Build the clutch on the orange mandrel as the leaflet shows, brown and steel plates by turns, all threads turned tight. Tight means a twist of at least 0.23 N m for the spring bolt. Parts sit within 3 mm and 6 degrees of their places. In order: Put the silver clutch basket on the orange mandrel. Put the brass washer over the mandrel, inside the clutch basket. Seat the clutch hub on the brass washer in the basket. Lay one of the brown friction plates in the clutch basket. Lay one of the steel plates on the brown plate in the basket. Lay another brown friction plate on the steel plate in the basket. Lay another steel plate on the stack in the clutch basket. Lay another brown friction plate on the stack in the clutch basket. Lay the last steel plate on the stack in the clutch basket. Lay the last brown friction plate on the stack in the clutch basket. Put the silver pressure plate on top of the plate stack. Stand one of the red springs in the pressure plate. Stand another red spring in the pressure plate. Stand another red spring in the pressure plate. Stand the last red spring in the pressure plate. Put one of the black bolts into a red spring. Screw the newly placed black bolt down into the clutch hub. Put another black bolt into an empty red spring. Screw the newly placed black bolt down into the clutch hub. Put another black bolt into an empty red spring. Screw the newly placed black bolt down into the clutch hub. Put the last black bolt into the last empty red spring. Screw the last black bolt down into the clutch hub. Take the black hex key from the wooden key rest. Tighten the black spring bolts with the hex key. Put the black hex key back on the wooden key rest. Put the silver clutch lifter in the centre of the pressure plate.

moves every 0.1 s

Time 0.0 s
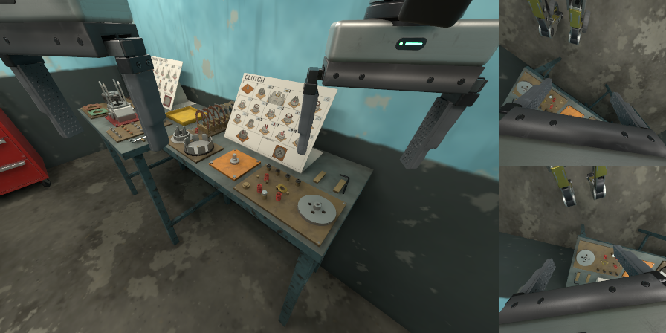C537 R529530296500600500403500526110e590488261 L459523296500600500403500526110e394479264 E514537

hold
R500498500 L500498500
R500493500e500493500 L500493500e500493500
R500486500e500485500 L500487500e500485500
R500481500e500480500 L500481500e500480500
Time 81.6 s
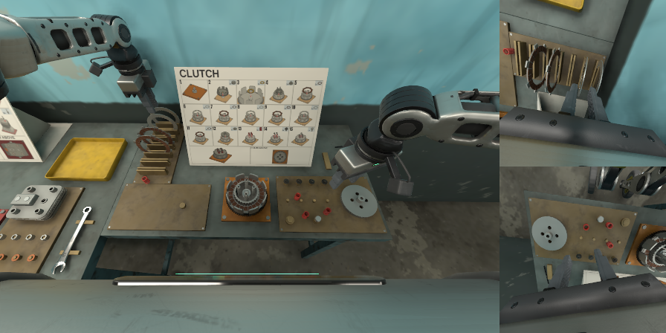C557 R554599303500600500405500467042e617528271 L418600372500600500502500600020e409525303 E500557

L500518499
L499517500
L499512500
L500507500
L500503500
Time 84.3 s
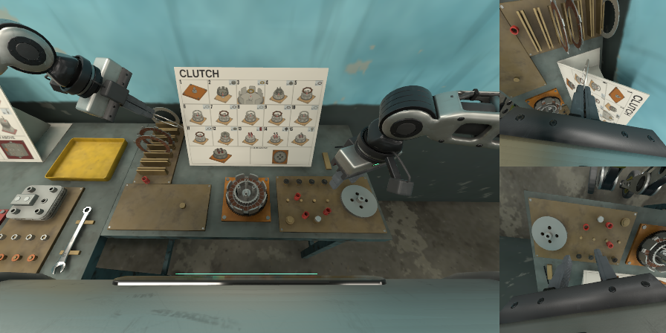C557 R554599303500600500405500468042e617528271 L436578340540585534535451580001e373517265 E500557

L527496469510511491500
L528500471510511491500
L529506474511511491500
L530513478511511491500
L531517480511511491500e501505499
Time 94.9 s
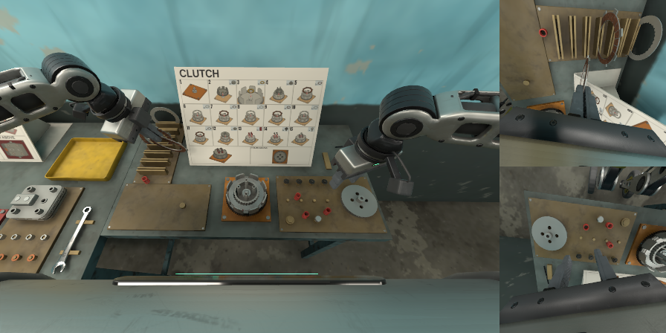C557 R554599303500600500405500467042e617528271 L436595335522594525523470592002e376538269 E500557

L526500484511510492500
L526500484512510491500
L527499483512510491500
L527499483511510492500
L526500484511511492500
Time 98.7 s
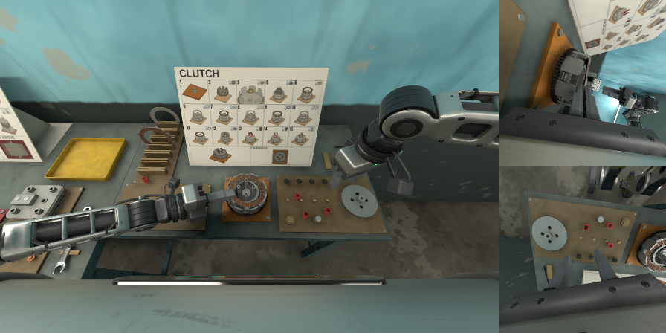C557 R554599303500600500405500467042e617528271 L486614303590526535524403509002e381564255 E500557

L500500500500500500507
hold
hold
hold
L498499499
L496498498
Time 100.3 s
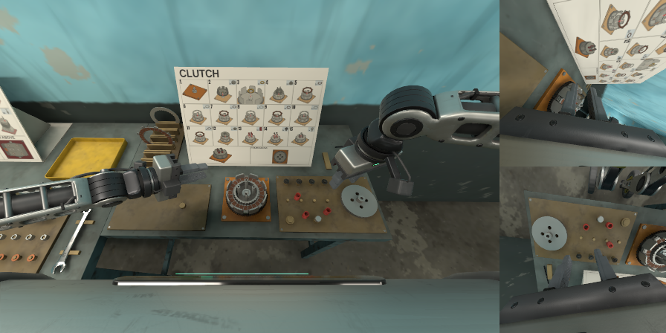C557 R554599303500600500405500468042e617528271 L464608320573548549532413538020e373547256 E500557

L473493533490487507500
L474494533489488508500
L474494534489487508500
L474493534490487508500
L474493532490487507500
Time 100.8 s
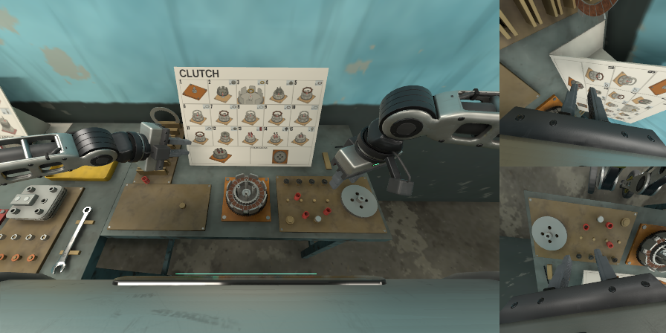C557 R554599303500600500405500467042e617528271 L450604338552567553531428562020e373537264 E500557

L473493532489487507500
L474493533489488508500
L474492533490488508500
L474492532490487507500
L474493532489487507500
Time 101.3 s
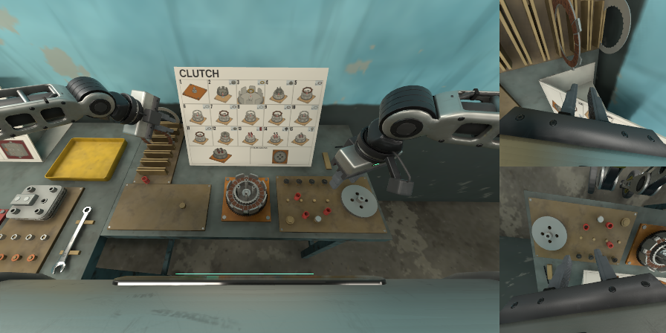C557 R554599303500600500405500467042e617528271 L435600356529583547523446581020e378534275 E500557

L476494533489487508500
L478495533490487508500
L478496534490487508500e527493532
L479496533490488508500
L482496529492490506500
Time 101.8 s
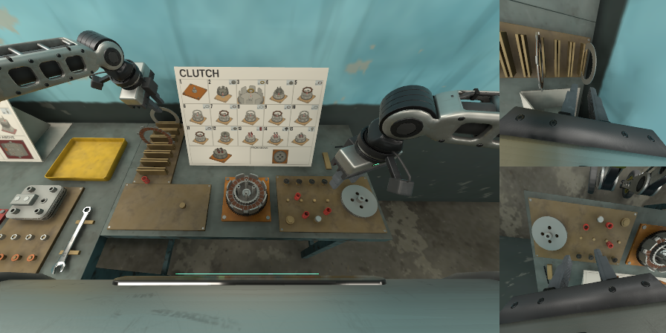C557 R554599303500600500405500467042e617528271 L423597374507594533508467594020e392531291 E500557

L485497523494492504500
L490498514
L494499507
L497500503500499501500
hold
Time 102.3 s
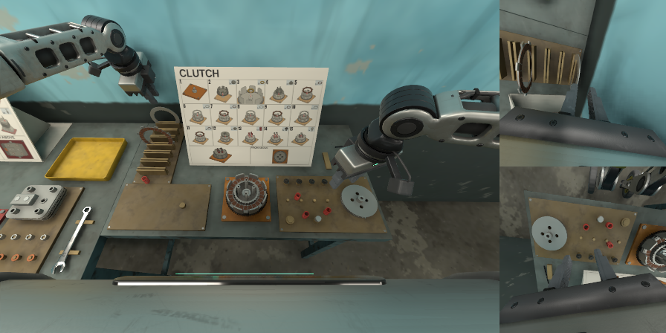C557 R554599303500600500405500467042e617528271 L418596381501596527502473596020e400531298 E500557

hold
hold
hold
hold
L500502500
L499506500
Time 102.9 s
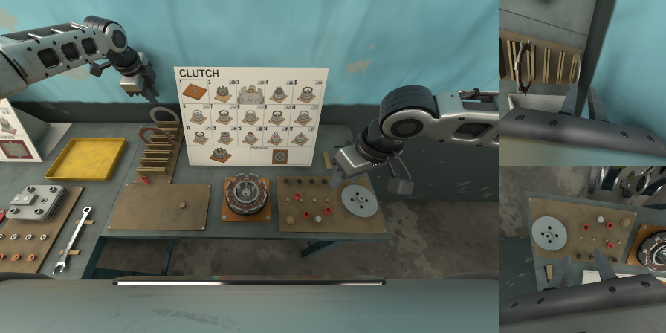C557 R554599303500600500405500468042e617528271 L418597381501596527501473596020e400531298 E500557

L499512500
L500516499
L500518499
L500517500
L500513500
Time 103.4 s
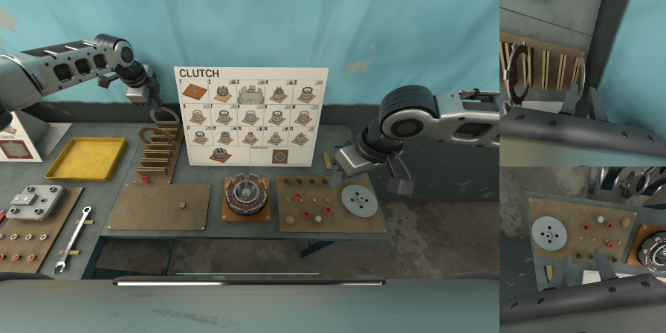C557 R554599303500600500405500468042e617528271 L418606381500596527501473596020e401535298 E500557

L500507500
L500503500
hold
hold
L500500500500500500480
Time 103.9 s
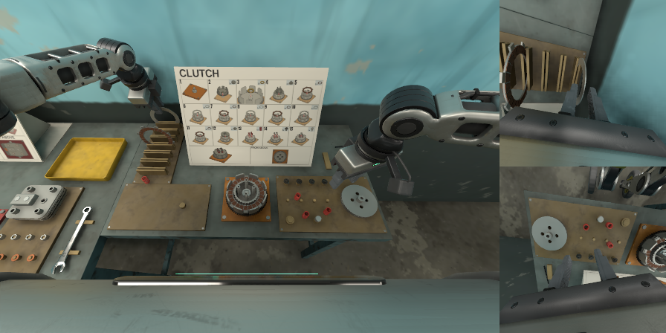C557 R554599303500600500405500468042e617528271 L418607381501596527501473596019e402536298 E500557

hold
hold
hold
hold
hold
L500495502502500500500
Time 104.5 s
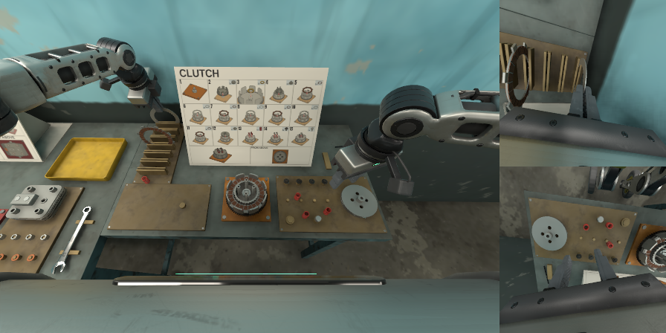C557 R554599303500600500405500467042e617528271 L418607381500597526502474597003e402536298 E500557

L500488501
L500477498503501499500
L500469493505503498500e479483488
L499473483507506496500e467484476
L499476473508509494500
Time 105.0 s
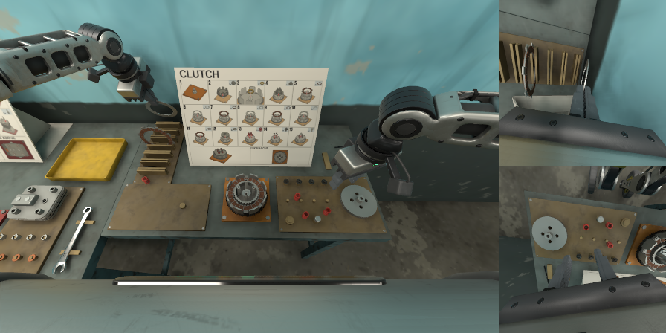C557 R554600303500600500405500468042e617528271 L418597377505595531506468595001e393531292 E500557

L502480464509511493500
L506481461510513493500
L511484459510513492500
L515486459510513492500
L517487459510514492500
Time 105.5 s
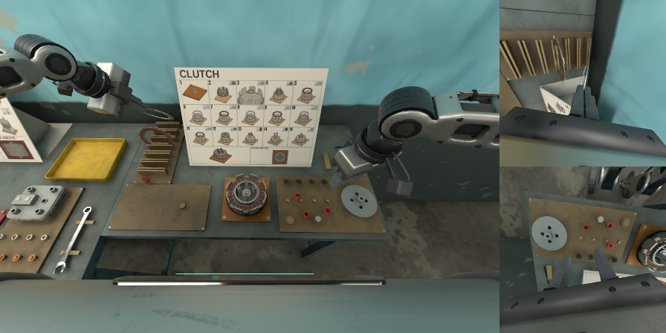C557 R554600303500600500405500467042e617528271 L422587356526586545521450584001e374529269 E500557

L518487459510514492500
L520489459509513492500
L522492461509513492500
L527498466510513492500
L532505471510513492500
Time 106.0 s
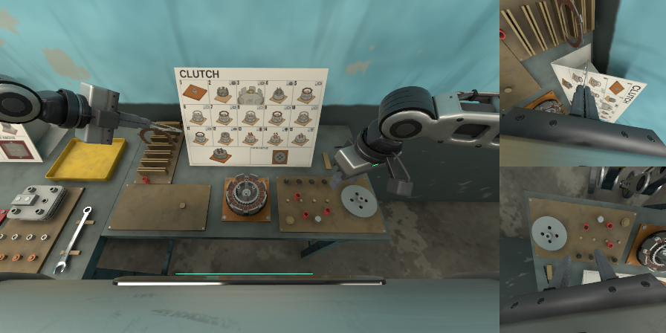C557 R554600303500600500405500468042e617528271 L434582335549571551531431566001e368528249 E500557

L536511475510513492500
L538514478510513492500
L539515478510513493500
L538514478509513493500
L533512481508511494500
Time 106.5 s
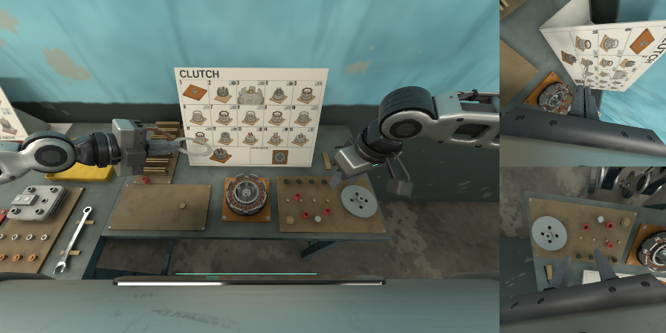C557 R554600303500600500405500468042e617528271 L454589322571553547533416544001e368532250 E500557

L527510485507508495500
L524509486506508495500
L524509486506509495500
L525509485507509495500
L526509484507508495500
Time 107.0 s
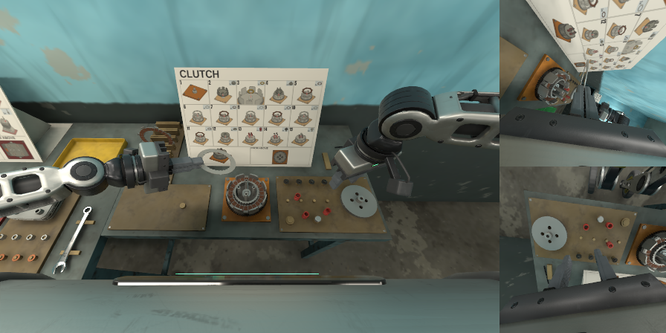C557 R554600303500600500405500467042e617528271 L468594314582540541530409528001e371544251 E500557

L529511482508509495500
L534512480509511494500
L531513482508511493500
L525514485507509495500
L514514490504505497500e528542470
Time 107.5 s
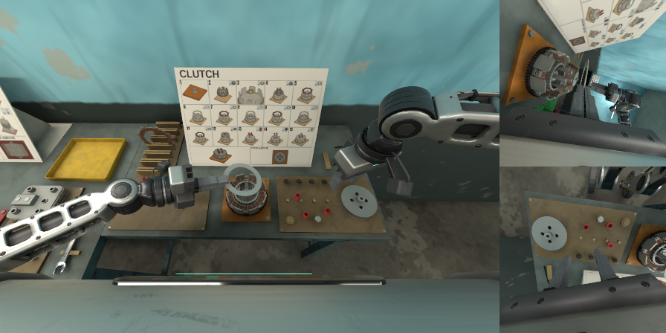C557 R554600303500600500405500467042e617528271 L484601305592525529523403509001e382570241 E500557

L506510496e520526478
L501506499500500500500e510512489
hold
hold
hold
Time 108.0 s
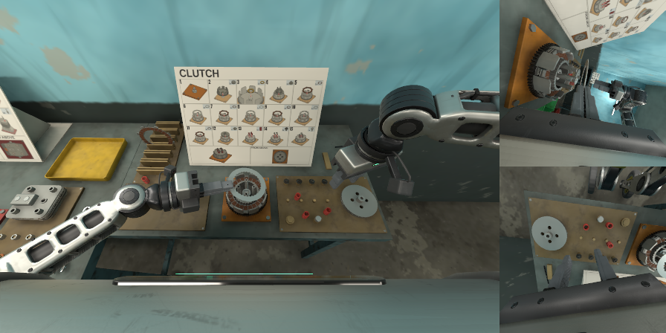C557 R554599303500600500405500467042e617528271 L486604304593524528522403507001e387576235 E500557

R500503500 L501502500
R500510500e500512500 L501509500e501510500
R500517500e500520500 L500517500e500518500
R500519500e500521500 L499519500e499520500
R500515500e500516500 L500514500e499515500
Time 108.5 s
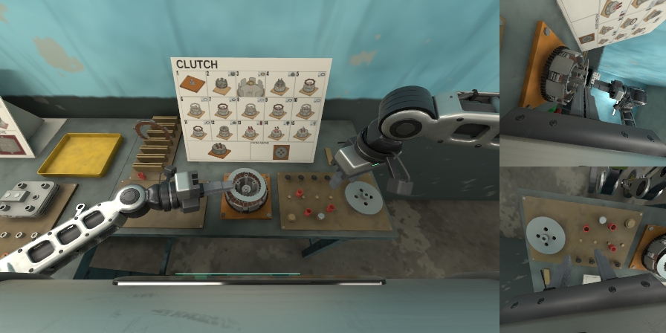C557 R554599303500600500405500467042e617528271 L486604304593524528522403507001e387576235 E500557

L500507500e500508500
Le500502500
R500500500
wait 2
L500501500
L500503500
